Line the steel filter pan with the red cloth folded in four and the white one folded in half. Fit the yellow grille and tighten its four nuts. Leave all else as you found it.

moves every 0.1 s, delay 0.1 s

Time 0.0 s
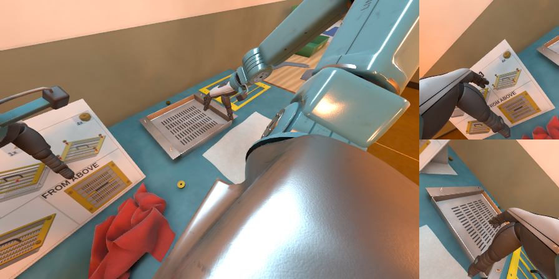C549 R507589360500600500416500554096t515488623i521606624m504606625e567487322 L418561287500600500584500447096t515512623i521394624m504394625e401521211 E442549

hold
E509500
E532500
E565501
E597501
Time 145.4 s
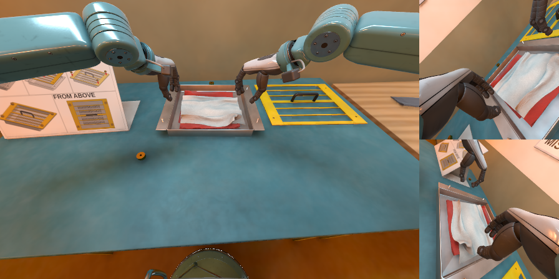C550 R528562347491599511434486574034t515522624i521571625m504571625e606518280 L468562351503599514479514403030t515476624i521431626m504431625e396521286 E500550

hold
R500501500
R499505501500498500500
R498512502500495500500
R496521504500492500500
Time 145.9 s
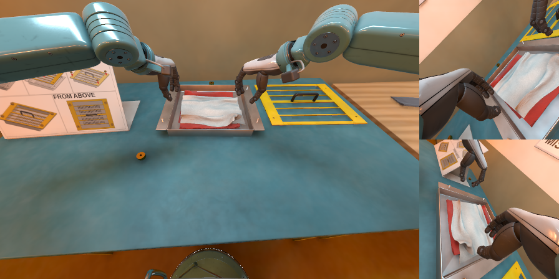C550 R528563347491599511434486573034t515522624i521571625m504571625e606518280 L468562351503599514479514403030t515476624i521431626m504431625e396521286 E500550

R494530505500490500500
R494533505500489500500e495519509
R494532505500489500500e493516509
R496527504500492500500
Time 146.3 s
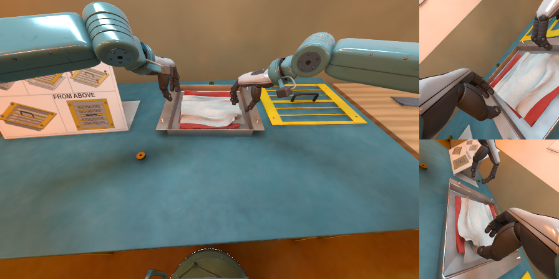C550 R525574348489599509424486564034t515522624i521571625m504571625e604525283 L468562351503599514479514403030t515476624i521431626m504431625e396521286 E500550

R498521502500496500500
R499517501
R499514501
R499510500
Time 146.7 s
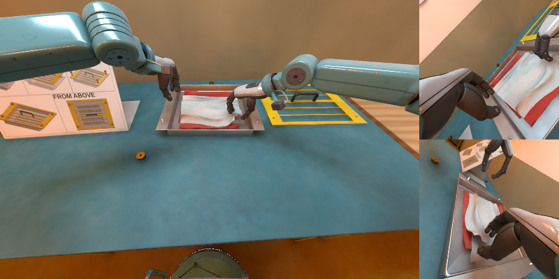C550 R524584350489599508419486557034t515522624i521571625m504571625e603530285 L468562351503599514479514403030t515476624i521431626m504431625e396521286 E500550

R500506500
R500503500
hold
hold
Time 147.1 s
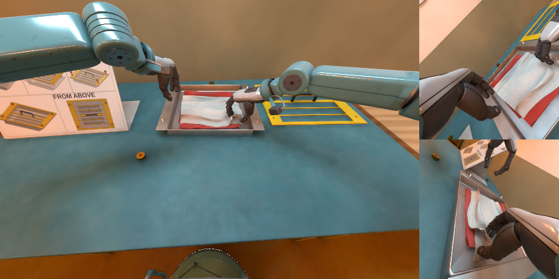C550 R524587350489599508419486558034t515522624i521571625m504571625e602532286 L468562351503599514479514403030t515476624i521431626m504431625e396521286 E500550

hold
Rt500506500i500495500m500496500
hold
Ri500495500m500495500
Rt500504500i500495500m500495500
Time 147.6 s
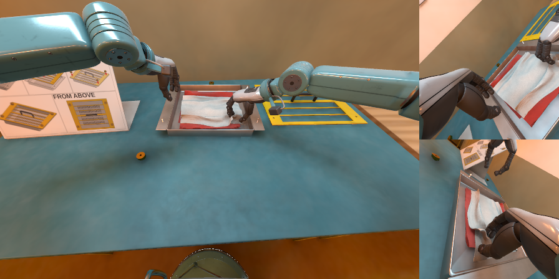C550 R524587350489599508419486558026t515527624i521567625m504568625e602532286 L468562351503599514479514403030t515476624i521431626m504431625e396521286 E500550

Rt500504500i500495500m500495500
Rt500504500i500495500m500495500
Rt500504500i500495500m500495500
Rt500504500i500495500m500495500
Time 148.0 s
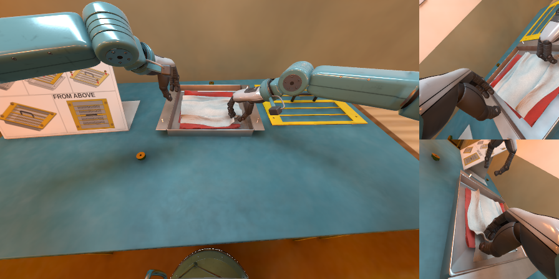C550 R524587350489599508419486558015t515531624i521561625m504562625e602531286 L468562351503599514479514403030t515476624i521431626m504431625e396521286 E500550

Rt500504500i500495500m500495500
Rt500504500i500495500m500495500
Rt500504500i500494500m500495500
Rt500504500i500494500m500495500
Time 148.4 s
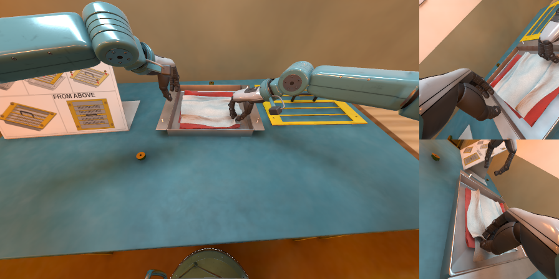C550 R524587350489599508419486558005t515536624i521556626m504556625e602531286 L468562351503599514479514403030t515476624i521431626m504431625e396521286 E500550

Rt500505500i500494499m500495500
Rt500505500i500493498m500495500
Rt500506499m500494499
Rt500507498m500497499
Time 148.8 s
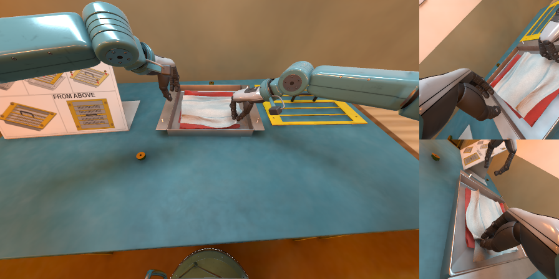C550 R524587350489599508419486558000t515537626i522551626m504551626e602532286 L468562351503599514479514403030t515476624i521431626m504431625e396521286 E500550

Rt501515495i498491496m501496497
Rt502522492i498486494m501494496
Rt502523491i498485494m501493496
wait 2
R499500501
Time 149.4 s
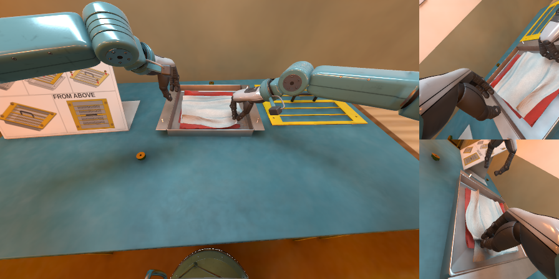C550 R524587350489599508419486558000t514538625i521551626m504550625e602532286 L468562351503599514479514403030t515476624i521431626m504431625e396521286 E500550

hold
hold
hold
R499500500
hold
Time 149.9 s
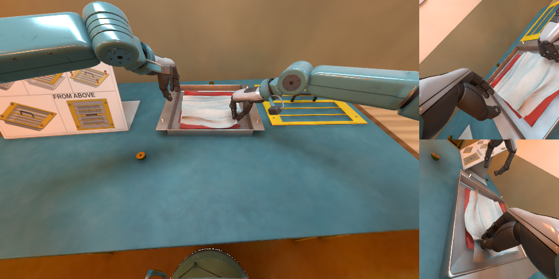C550 R524587350489599508419486558000t514538625i520551626m504550625e602532286 L468562351503599514479514403030t515476624i521431626m504431625e396521286 E500550

hold
R500499501
hold
R500499500500499500500
R500497500499498498500
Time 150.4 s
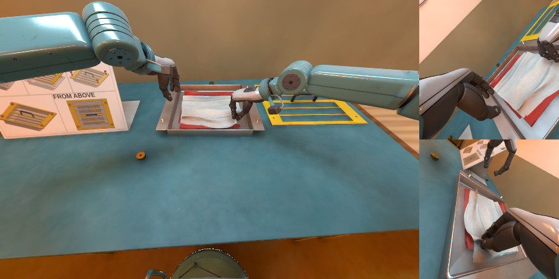C550 R523587350489599508419486558000t514538625i520551626m504550625e602531286 L468562351503599514479514403030t515476624i521431626m504431625e396521286 E500550

R502495499498496496500
R503492499496492494500
R505492498495490492500
R506494497495488491500
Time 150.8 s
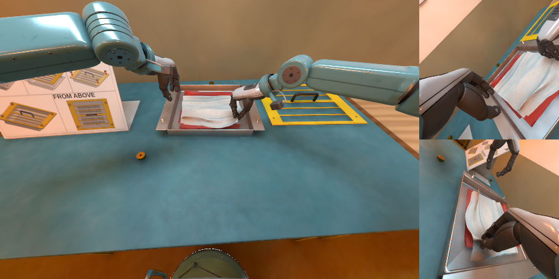C550 R524585350494600504415492552000t514538625i520551626m504550625e600531287 L468562351503599514479514403030t515476624i521431626m504431625e396521286 E500550

R506497496496487490500
R507498496496487490500
R506499497496489492500
R504500499497492495500
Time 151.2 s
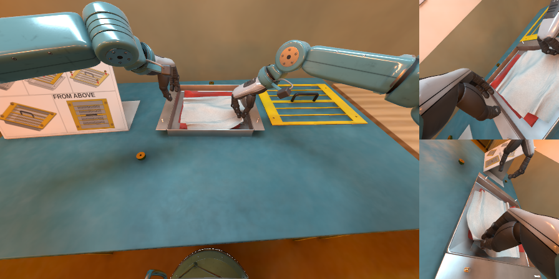C550 R528583348507600498407508536000t514538625i520551626m504550625e595529290 L468562351503599514479514403030t515476624i521431626m504431625e396521286 E500550

R502500499498495497500
hold
R500500500500500499500
hold
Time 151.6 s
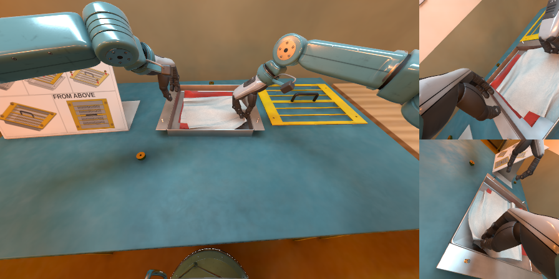C550 R529583347513599496405514528000t514538625i520551626m504550625e593529291 L468562351503599514479514403030t515476624i521431626m504431625e396521286 E500550

R500500500
hold
L502502498t500495500i500506500m500505500
L505506496500498500500
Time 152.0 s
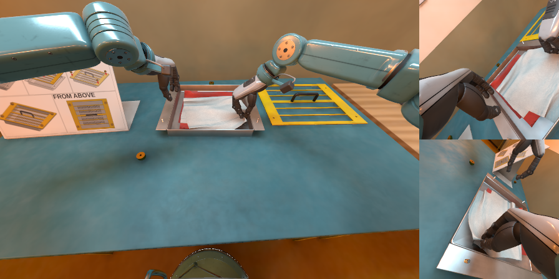C550 R529583347513599496405514528000t514538625i520551626m504550625e592529291 L468562351503599514479514403030t515476624i521431626m504431625e396521286 E500550

L512513492499496500500m500505500
L519521487498495500500t500501500i500502499m499500500
L524527483498494501500t500495499i500504499m500502500e520505513
L526529482498493501500t500499500i499500500e524504514
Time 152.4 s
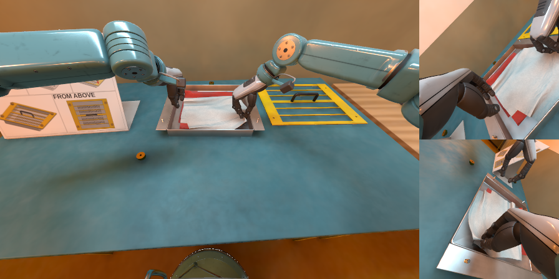C550 R529583347513599496405514528000t514538625i520551626m504550625e593529291 L474569346502599512484512402021t515472624i521438625m504435625e399522289 E500550

L524528483498494500500t500497500i500502500
L520527486498495500500t501491498i500505498m500503499
L513524491498496500500t500499500i500500499m500501500
L507520496i500497500m500499500
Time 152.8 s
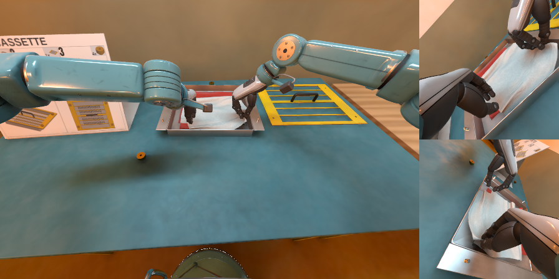C550 R529583348513599496405514528000t514538625i520551626m504550625e592529292 L483581340501600509493509401010t516466623i521442624m504438625e408526294 E500550

L503517499
L501513501i500498501m500499500
L500509502
L500507501
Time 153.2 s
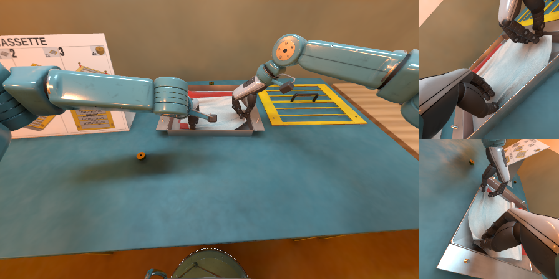C550 R529583347513599496405514528000t514538625i520551626m504550625e592529292 L484587340501600509494509401015t515468624i521437625m504437625e411530296 E500550

L500505501t500503501
hold
Lt500504501
hold
Lt500504501
hold
Lt500505501
L500501498t500496500i500504500m500505500
L500502497t500495500
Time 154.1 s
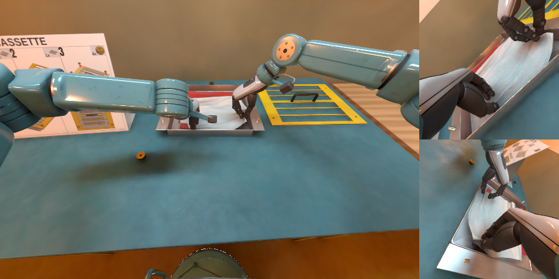C550 R529583347513599496405514528000t514538625i520551626m504550625e592529291 L484588340501600509494509401016t515468624i521437625m504437625e411531296 E500550

L499502496t500495500i500505500m500505500
L499501497t500496500i500505500m500505500
Lt500496500i500505500m500505500e500496500
L500501498i500505500m500505500
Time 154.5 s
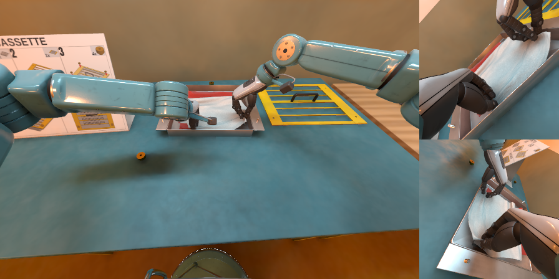C550 R529583347513599496405514528000t514538625i520551626m504550625e592529292 L484589339501600509494509401004t515462624i521443625m504443625e411531296 E500550

Lt500496500i500506500m500505500
Lt500495501i500506500m500505500
Lt500495500i500507499m500506500
Lt500493499m500506499
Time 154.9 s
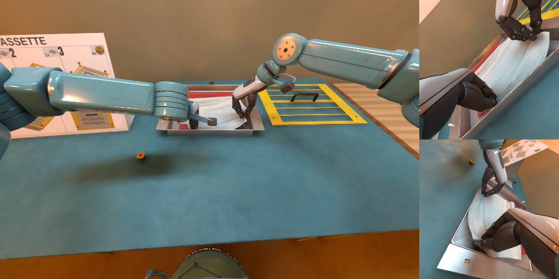C550 R529583347513599496405514528000t514538625i520551626m504550625e593529292 L484588338501600509494509401000t516459625i521448626m504447626e411530296 E500550

L500500500t500489496i499508497m500506498
L499499500t501481493i498511495m500508496
L499495502t502475490i498514493m501510495
L498490503t503475491
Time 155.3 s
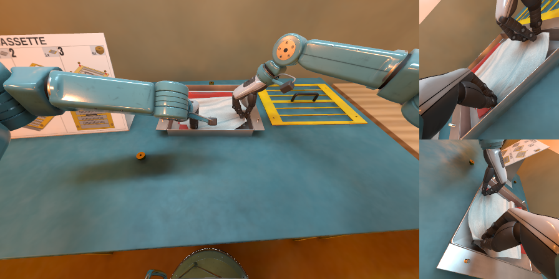C550 R529583347513599496405514528000t514538625i520551626m504550625e593529291 L484588338501600509494509401000t514459626i521452625m504450626e411530296 E500550

L497487505500501500500
L495486507500503500500
L495488508500504500500
L496491506500503500500
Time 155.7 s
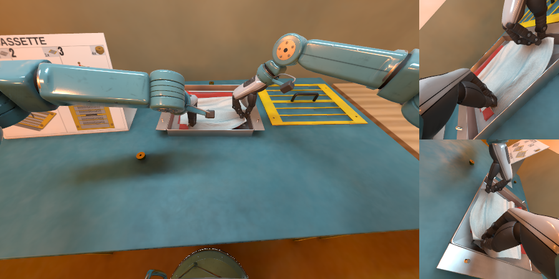C550 R529583347513599496405514528000t514538625i520551626m504550625e593529291 L483583340501600509492509401000t514460626i520453624m504451626e409528295 E500550

L497494504
hold
hold
hold
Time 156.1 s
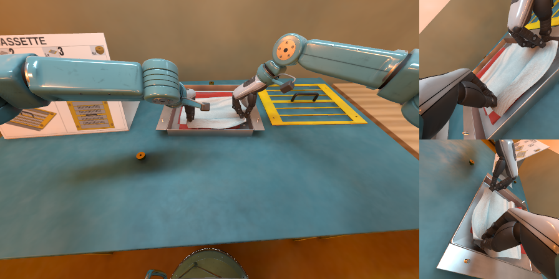C550 R529583347513599496405514528000t514538625i520551626m504550625e593529291 L482580342501600509489509401000t514460626i520453624m504451626e408527294 E500550

R500496502501501502500 L500496502501501500500
R499491505502502504500e502494498 L498491506502502500500
R498482509503505506500e503492497 L496482512504502499500
R497474513503507509500 L495475517505502499500
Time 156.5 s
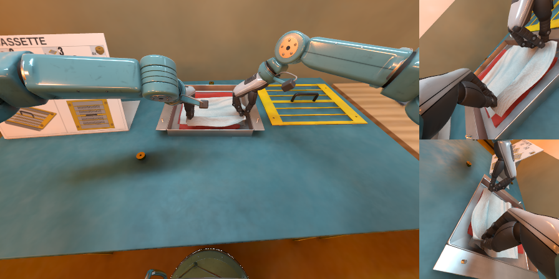C550 R528580349509600497405510530000t514538625i520551626m504550625e593528291 L481578344501599511487511401000t514460626i520453624m504451626e407526294 E500550

R497468516504509512500 L494469521506503499500
R496465520505510513500 L493465525507504499500e495488495
R496464523506510513500 L493465528508505499500e496487495
R496466526507509513500 L494467531508505498500
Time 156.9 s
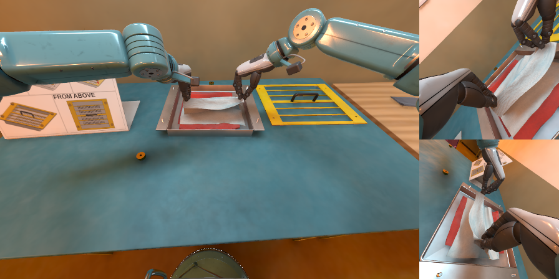C550 R526566357492600504410491543000t514538625i520551626m504550625e595526290 L479564354504598520483520404000t514460626i520454624m504451626e405522292 E500550

R497469529508508513500 L494470533508505498500
R497472531508508513500 L494472535509505498500
R497475534508508513500 L495475536509504498500
R497479536508508512500e485503509 L496479538509503498500
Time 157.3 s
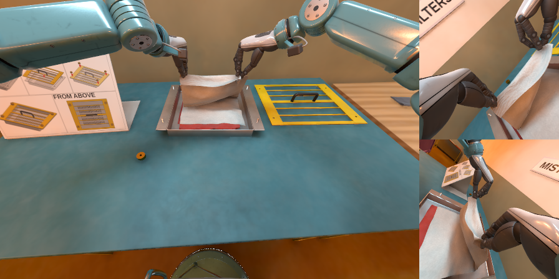C550 R524553370475595517420470552000t514538625i520551626m504550625e593526291 L476551369508595531476532408000t514460626i520454624m504451626e405520291 E500550

R498486537508507511500e482505510 L497487538509501498500
R499492537507506510500 L497495537508500498500
R500500534506504508500 L498503535507500498500
R500506531506503506500 L499511532506500498500e515510508
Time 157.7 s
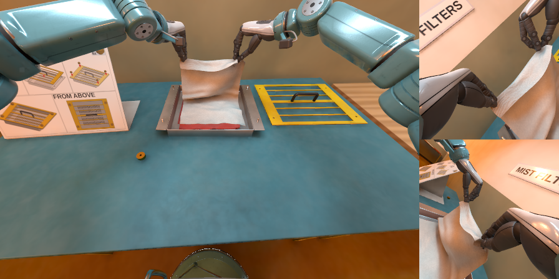C550 R523547386462588529431452555000t514538625i520551626m504550625e585529295 L475546385511590541476543413000t514460626i520454624m504451626e410521294 E500550

R500512524504503504500 L499517525505500499500
R500516515501502501500 L500521516
R500520501498500497500 L501523503499500500500
R499522488496498494500 L501525490496500501500
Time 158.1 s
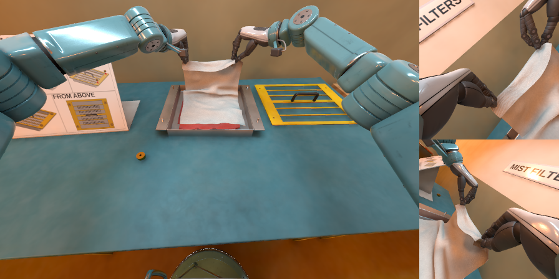C550 R523552394460585533434448555000t514538625i520551626m504550625e574534298 L475554395512588546476547415000t514460626i520454624m504451626e415526297 E500550

R500523475493496490500 L501523477493500502500
R500522466491495488500e526493493 L502522468490500502500
R501519463490494487500e523488492 L502519464488500503500
R501518463490494486500 L503517464488500504500
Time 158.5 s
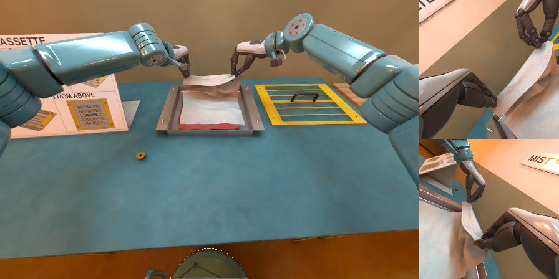C550 R523562383471593522425464555000t514538625i520551626m504550625e582534296 L476564384510593535475537410000t514460626i520454624m504451626e412529296 E500550

R501519464490494485500 L503517467488500504500e496494498
R502518466490495485500 L504517469488500503500e496494497
R502517469490495485500 L504516471489500503500
R502518473491495486500 L504516475490500503500
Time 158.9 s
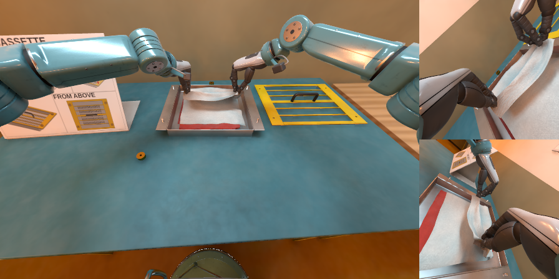C550 R525570367491599506415489552000t514538625i520551626m504550625e588529294 L477571369505598519474520406000t514460626i520454624m504451626e408527294 E500550

R501518476492496487500 L504515479491500502500
R502516479493496488500 L505514481492500502500
R501513483494497489500 L504512485494500501500
R501511488495497491500 L503511489496500501500
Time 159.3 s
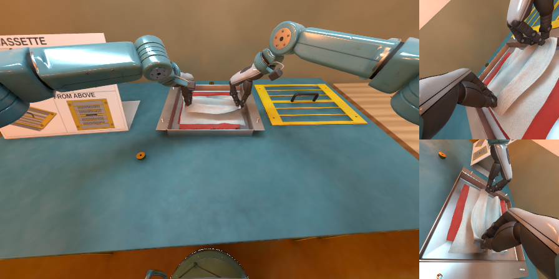C550 R526578357510599495412511547000t514538625i520551626m504550625e587526294 L479578360502600507473507404000t514460626i520454624m504451626e408528294 E500550

R501508491497498494500 L502508493497500501500
R501505495498499496500 L501504496
R501502498 L500502498
hold
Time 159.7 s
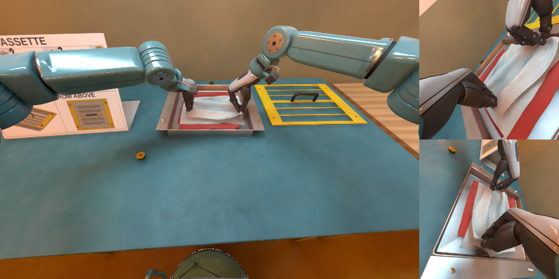C550 R527581354519598491413521544000t514538625i520551626m504550625e585526294 L480581357501600504473504404000t514460626i520454624m504451626e409529295 E500550

L500500500
hold
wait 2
R500495502501500502500 L499495502501500500500
R500489505502501504500e503495498 L499489505503500499500
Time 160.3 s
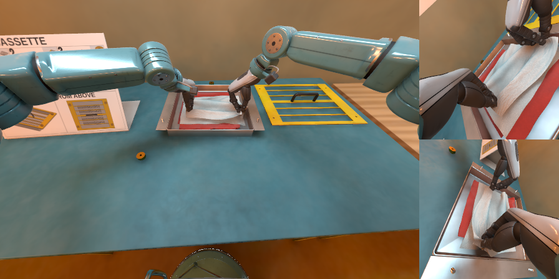C550 R527581354518598491413521544000t514538625i520551626m504550625e585526294 L480581357501600504473504404000t514460626i520454624m504451626e409529295 E500550

R499480509504503507500 L498479508505499499500
R498471512506504511500 L496470511507499498500e498486497
R499464516508505514500 L496462514509498498500
R499461519509506515500 L496459516510498498500
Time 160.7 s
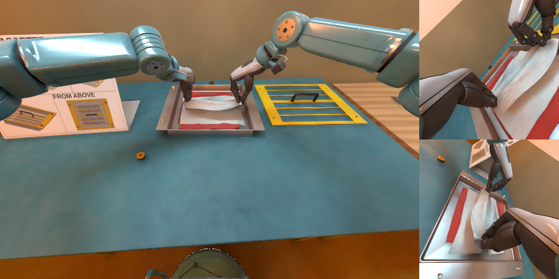C550 R526571358505600497413506549000t514538625i520551626m504550625e587524293 L478570361503599512475512404000t514460626i520454624m504451626e408525294 E500550

R498464521509506515500 L496462518510499497500
R499468523510507515500 L496466520510500497500
R499475524511507515500e506502498 L496472521510500498500
R499480526511507515500 L497476522510501498500
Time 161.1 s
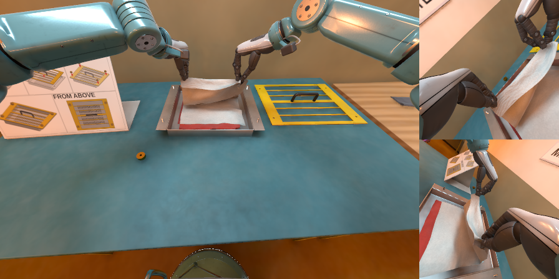C550 R524556368484598512420480556000t514538625i520551626m504550625e591524291 L477554370507596526477527407000t514460626i520454624m504451626e407521293 E500550

R499484527511507514500 L497480523510502498500
R499486527511507514500 L497483525510502497500
R499490529511507513500 L497489526510501497500e505501503
R500495530510507512500 L497496528510500497500
